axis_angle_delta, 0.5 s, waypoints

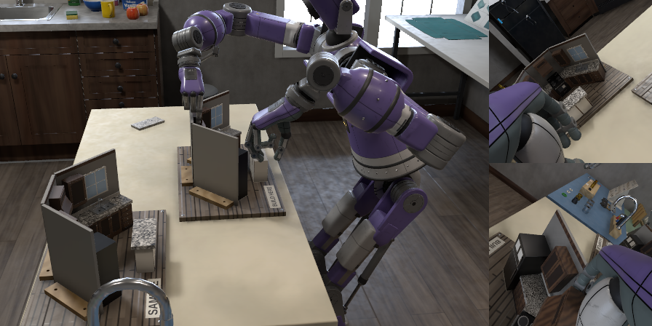R 482 0 213, -1 1 -100, 0 100 1, 34, tips 15 13 124, 15 80 125, 6 45 63, -10 43 56. L 345 430 287, 0 0 -100, -98 17 0, 21, tips 14 -29 124, 24 -65 125, 7 -65 126, -10 -40 66. Base. Camera 540 1555 831, -11 -89 -44, -99 12 1

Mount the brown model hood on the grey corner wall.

right position: 0.2 0.0 -1.2; gripper: 1.9; thumb: 0.1 2.3 -0.4; index: 0.2 -2.3 -0.4; middle: 0.0 0.0 0.0; ring: 0.0 0.0 0.0
left gripper: 2.1; thumb: 0.0 0.0 0.0; index: 0.0 0.0 0.0; middle: 0.0 0.0 0.0; ring: 0.0 0.0 0.0
base: 0.0 0.0 0.0
